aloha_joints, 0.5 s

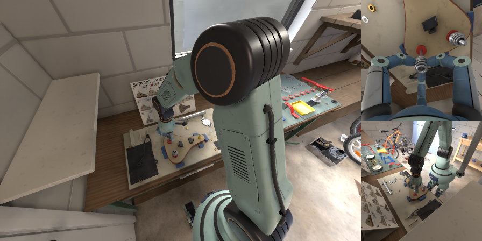R joints -15 20 114 -3 38 -109, 411 111 123, -1 0 -100, -59 81 0, 25, tips 0 -22 132, 18 9 132, -17 10 132. Torso joints 283. Base. Head -22 51. Camera 43 182 709, 59 -23 -77, -37 -93 0
[-0.256, 0.356, 1.998, -0.053, 0.671, -1.901, 0.18, 0.000, -0.022, 0.132, 0.018, 0.009, 0.132, -0.017, 0.010, 0.132, 0.283, 0.000, 0.000, 0.000, -0.376, 0.886]

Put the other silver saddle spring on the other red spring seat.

[-0.255, 0.395, 2.007, -0.056, 0.622, -1.898, 0.07, 0.000, -0.019, 0.131, 0.014, 0.007, 0.130, -0.013, 0.007, 0.130, 0.283, 0.000, 0.000, 0.000, -0.375, 0.886]
